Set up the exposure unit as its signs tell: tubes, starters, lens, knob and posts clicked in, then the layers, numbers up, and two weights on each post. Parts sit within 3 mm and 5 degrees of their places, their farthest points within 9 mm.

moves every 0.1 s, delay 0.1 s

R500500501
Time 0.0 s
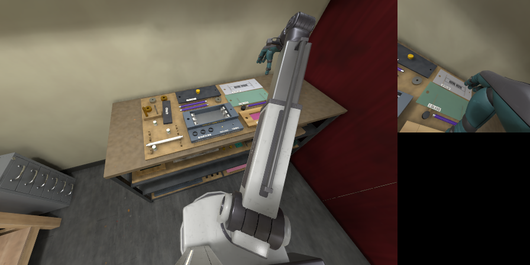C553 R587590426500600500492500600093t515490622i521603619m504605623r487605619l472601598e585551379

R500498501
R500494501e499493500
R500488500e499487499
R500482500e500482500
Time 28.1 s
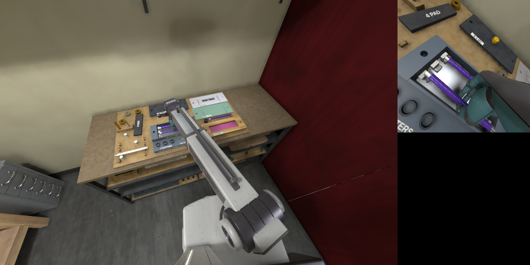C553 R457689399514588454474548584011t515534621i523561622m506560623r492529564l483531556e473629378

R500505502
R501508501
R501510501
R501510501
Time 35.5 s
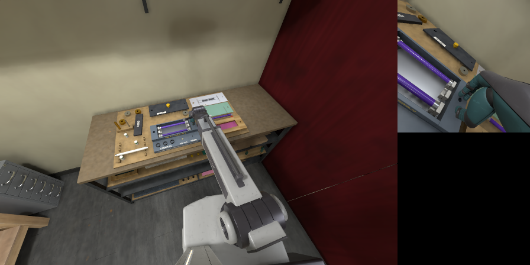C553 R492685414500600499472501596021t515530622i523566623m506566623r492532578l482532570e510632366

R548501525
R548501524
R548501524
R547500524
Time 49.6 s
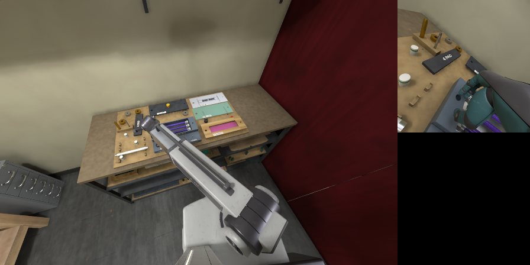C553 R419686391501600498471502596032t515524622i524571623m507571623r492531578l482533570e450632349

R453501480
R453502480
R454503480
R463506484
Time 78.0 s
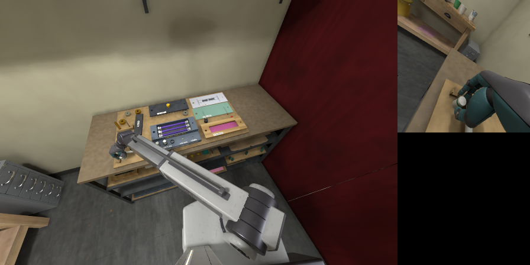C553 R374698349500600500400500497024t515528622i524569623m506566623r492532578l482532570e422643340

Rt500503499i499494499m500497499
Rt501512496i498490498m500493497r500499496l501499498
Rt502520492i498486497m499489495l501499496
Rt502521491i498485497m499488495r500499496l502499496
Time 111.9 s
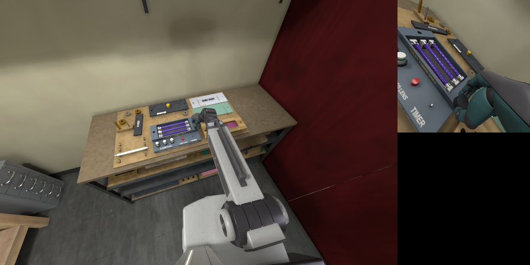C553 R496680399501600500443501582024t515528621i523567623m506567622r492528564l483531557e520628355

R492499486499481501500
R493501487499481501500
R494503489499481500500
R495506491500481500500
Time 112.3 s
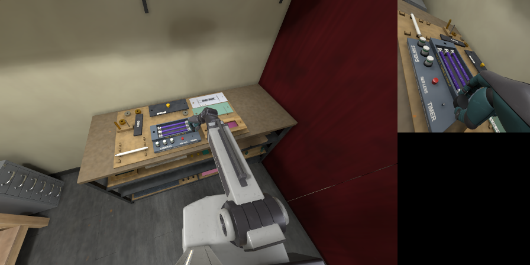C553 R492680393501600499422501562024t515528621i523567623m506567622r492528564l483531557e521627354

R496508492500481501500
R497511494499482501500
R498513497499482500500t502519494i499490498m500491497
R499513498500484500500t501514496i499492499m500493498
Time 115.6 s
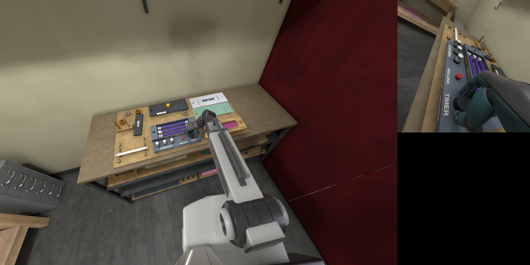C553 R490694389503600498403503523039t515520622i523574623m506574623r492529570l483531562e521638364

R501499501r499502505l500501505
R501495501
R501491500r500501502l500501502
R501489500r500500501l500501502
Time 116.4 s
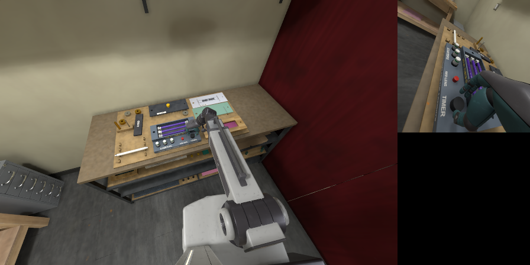C553 R490689389503600498403503523038t515521622i523574623m506574623r491531578l482532569e521634364

hold
Rt500502500i500497500m500499500l500500501
Rt500505500i500494500m500496500
Ri500494500
Rt500505500i500493500m500496500
Rt500504500i500494500m500496500
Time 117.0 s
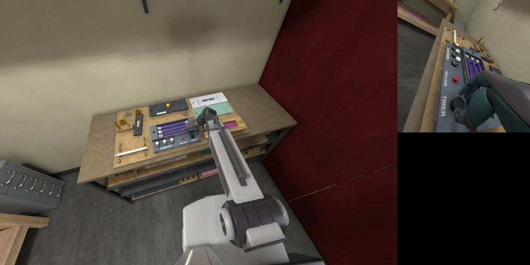C553 R490689389503600498403503523029t515525622i523569623m506570623r491531578l482532570e521634364

Rt500504500i500493499m500496500
Rt500504500i500493499m500496500
Rt500504500m500496500
Rt500504500m500496500
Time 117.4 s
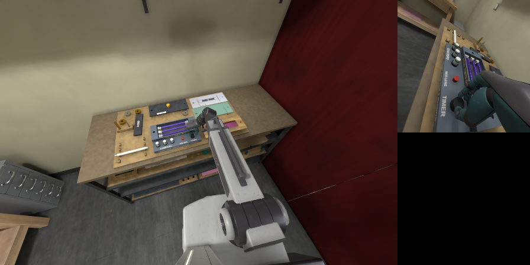C553 R490689389503600498403503523019t515530622i523561622m506566623r491531578l482532570e521634364

Rt500505500i500498499m500496500
Rt500505500i500498500m500496500
Rt500505500m500496500
Ri500501500m500496500
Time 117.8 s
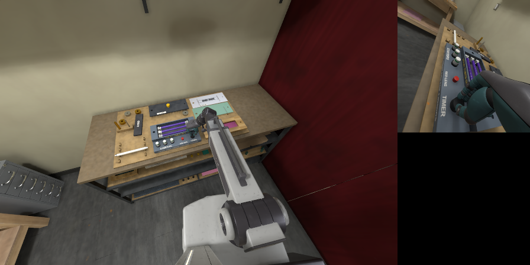C553 R490689389503600498403503523009t516535622i523558622m506561623r491531578l482532570e521634364

Ri500499500
Rt500508497i500497499m500496499r500500498l501500500
Rt499501500i500499500m500499500r500500499l500500501
Rt500506498i500498500m500497499l501500500
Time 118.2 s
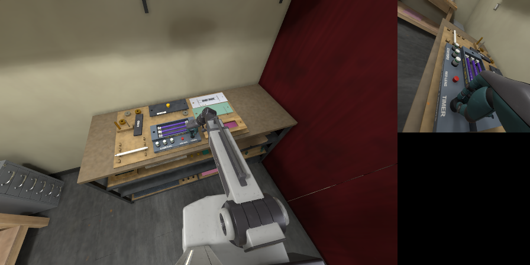C553 R490689389503600498403503523001t516540621i523556621m506557622r491531578l482532570e521634364

R501501501501500501500t500497501i500501500m500501500l500500501
R502502501502501502500i500501500m500501501
R502506500
R501510500
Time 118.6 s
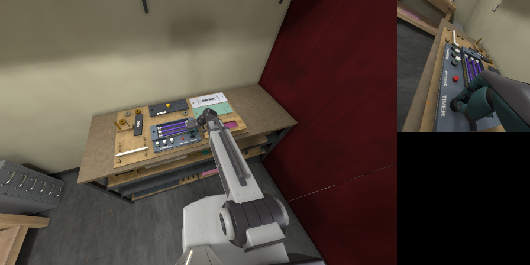C553 R490690389501600499403501523001t515540621i523557622m506556622r491531578l482532570e521635363

R501515501
R501518501t500498501m501502501
R501519501
Rt501505499i499496499m500498500r500499498l501500499
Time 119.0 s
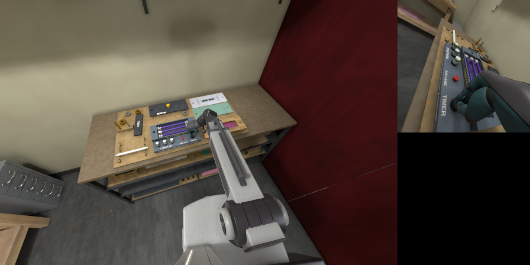C553 R490691390501600500403500524002t515540620i523557622m506556622r491531578l482532570e521636364

Rt501514495i499491498m500493498r500499496l501499497
R500501502500500500500t503522489i498487495m499489495l502499496
Ri498490496r500499496l502499496
Rt503518491m499492496r500499496l502500496
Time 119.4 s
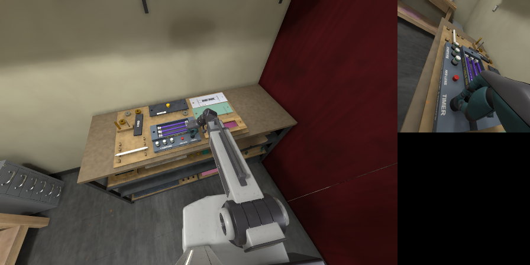C553 R490690391501600501403501523000t516546618i524553621m506551620r491531575l483531567e521636363

Rr500499496l501500496
Rm500493497r500499496l501499496
R500495501t500488504i501508502m501510503r500501503l500500503
R500486501t499484503i501511502m501514503r500501503
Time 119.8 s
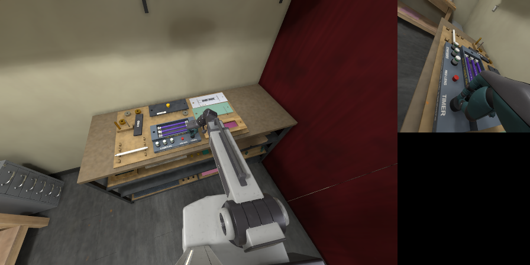C553 R490690390501600500403501524000t516547618i523553621m506551620r492529571l483530562e522636363

R501480500t499481503i501514502m500516502l499501505
R501480500t499485501i501511501m500512501r500501503
R501484501t500492501r500501503l500500503
Ri500502500m500502500l500501502
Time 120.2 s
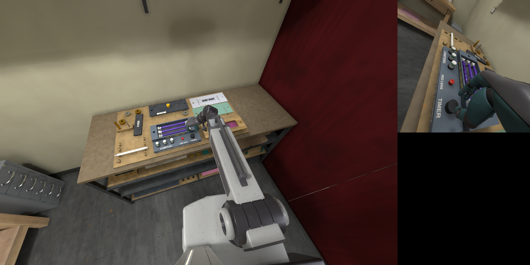C553 R490682390501600500403501524025t515528621i524568623m506568623r492531576l482531567e522630362

Rl500502504
hold
R500500501l500501502
hold
hold
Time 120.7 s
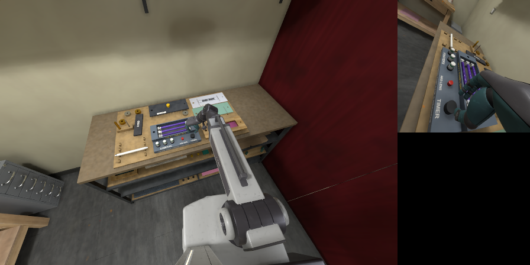C553 R490681390501600500403501524028t515526622i524569623m506569623r492532579l482532570e522628362

R500500501
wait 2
R501500501
hold
B501500500
B508500500
B522499500
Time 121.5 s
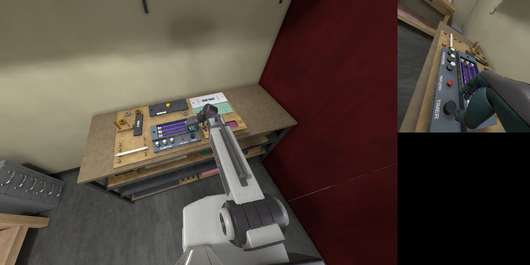C553 R490681390501600500403501524028t515526622i524569623m506569623r492532579l482532570e521628363

B537498500
B547498500
B549498499
B547498499
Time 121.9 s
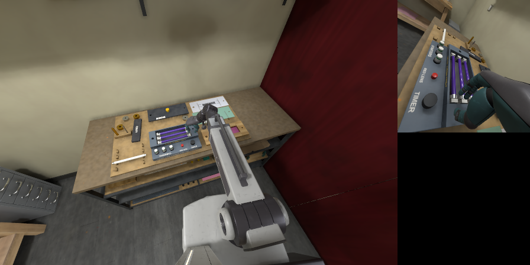C553 R486683394501600500403501523028t515526622i524569623m506569623r492532579l482532570e519630364

B539499500
B527499500
hold
hold
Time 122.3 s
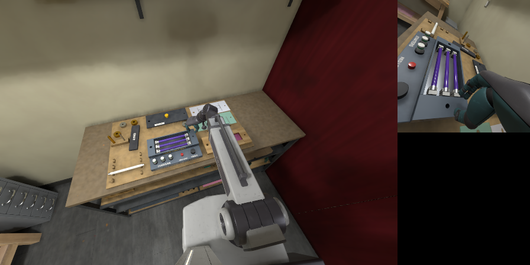C553 R489681390501600500403501523028t515526622i524569623m506569623r492532579l482532570e521628362

hold
hold
hold
hold
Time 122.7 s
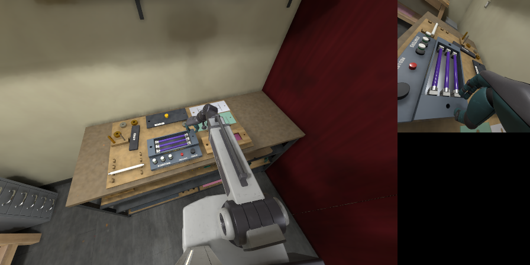C553 R487681393501600500403501524028t515526622i524569623m506569623r492532579l482532570e519628366

hold
hold
R495491500500501500500
R486484499500503500500
R469486498500505500500
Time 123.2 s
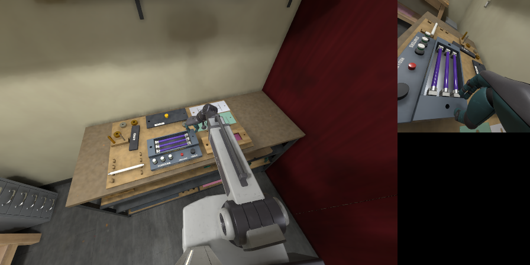C553 R486679393501600500403501524028t515526622i524569623m506569623r492532579l482532570e518626365

R453492497500505500500
R445496496500505500500
R445497496500506501500
R445497496500506501500
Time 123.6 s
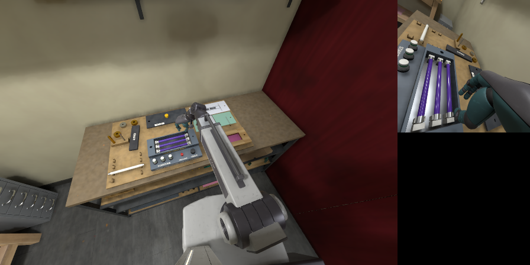C553 R468675391502600500405502531028t515526622i524569623m506569623r492532579l482532570e503623363

R445497495500506501500
R444497495500506501500
R445497496500505501500
R445496496500505501500
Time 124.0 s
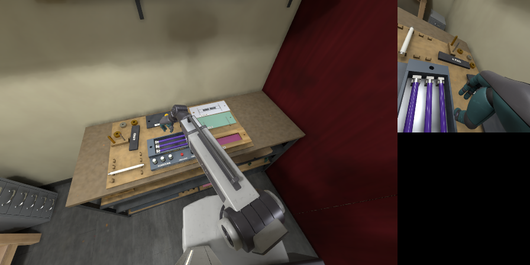C553 R444674389502600500408502540028t515526622i524569623m506569623r492532579l482532570e483622360

R445496496500506501500
R446497496500506501500
R445497496500506501500
R445497496500506501500
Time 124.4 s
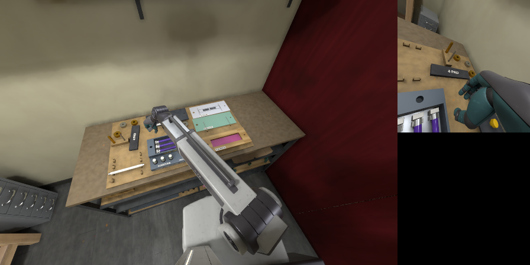C553 R424672385501600500412501548028t515526622i524569623m506569623r492532579l482532570e465621356

R445496496500505501500
R446496495500505500500
R445496495500506500500
R445496496501506501500
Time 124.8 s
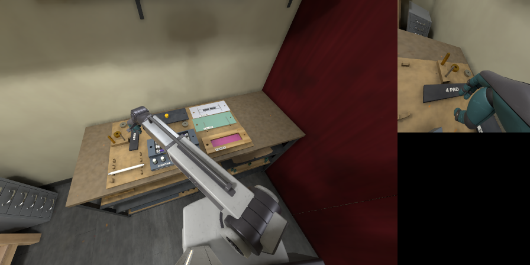C553 R400671383502600499417502555028t515526622i524569623m506569623r492532579l482532570e442620354

R445496496501505501500
R446496496500505501500
R446496496500506501500
R446497496500506501500
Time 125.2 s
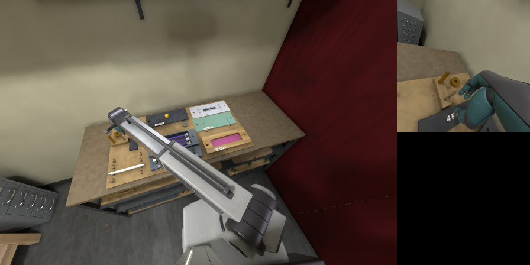C553 R378670382502600500421502561028t515526622i524569623m506569623r492532579l482532570e419618352

R450499496500505501500
R464506497500504500500
R481513499500504500500
R493510500
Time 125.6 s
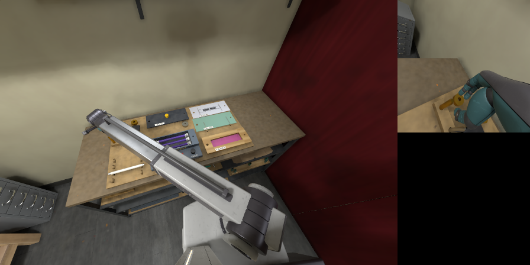C553 R354670380502600499427502568028t515526622i524569623m506569623r492532579l482532570e398619351

hold
hold
hold
hold
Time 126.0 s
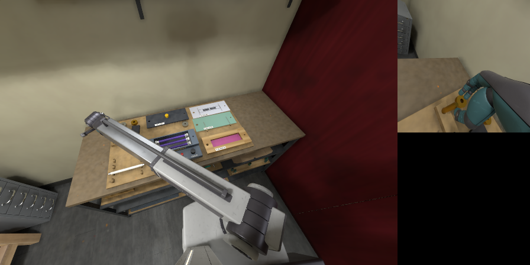C553 R352673380501600499428501570028t515526622i524569623m506569623r492532579l482532570e396621350

R501500501
hold
R502500502
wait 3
R501507500500500501500
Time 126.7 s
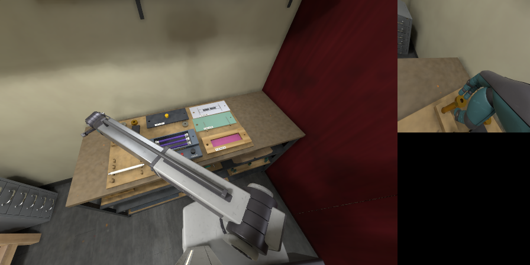C553 R353673380501600499428501570028t515526622i524569623m506569623r492532579l482532570e396621350

R501515499500499501500
R501520500
R501521501
R501521501
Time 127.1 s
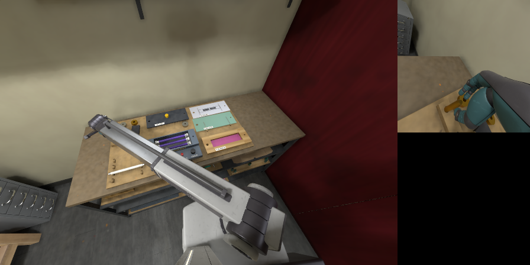C553 R353679380501600499428501569028t515526622i524569623m506569623r492532579l482532570e396626350

R501520501
R501516501
R501511501
R501506500
